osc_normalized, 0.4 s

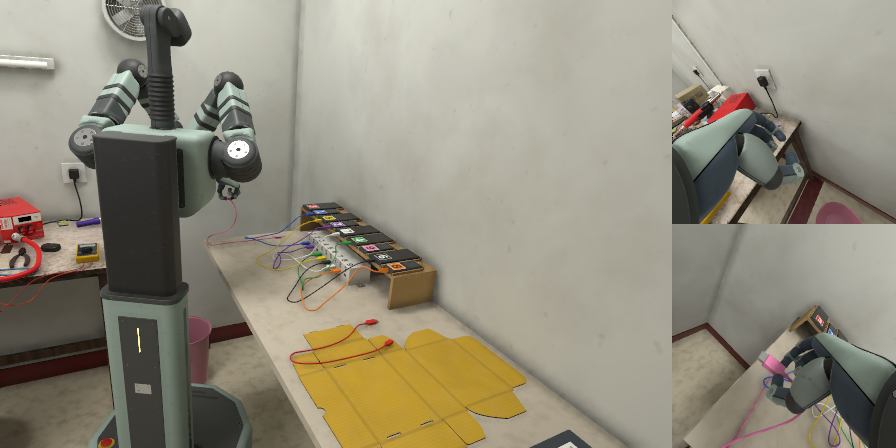R 410 -76 153, 10 6 -99, 58 -82 0, 5, tips 14 26 90, 16 50 92, 6 38 53, -8 36 47. L 526 257 204, 50 0 -87, 0 -100 0, 11, tips 15 -23 90, 15 -56 92, 5 -37 62, -9 -34 55. Base. Camera -1136 -533 647, 94 3 -33, 6 -100 8

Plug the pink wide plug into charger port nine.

[0.000, 0.000, -0.003, 0.000, 0.000, 0.000, 1.00, 0.006, 0.001, 0.001, 0.000, 0.000, 0.000, 0.000, 0.000, 0.000, 0.000, 0.000, 0.000, 0.000, 0.000, 0.000, 0.000, 0.000, 0.000, 0.72, 0.000, 0.000, 0.000, 0.000, 0.000, 0.000, 0.000, 0.000, 0.000, 0.000, 0.000, 0.000, 0.000, 0.000, 0.000]
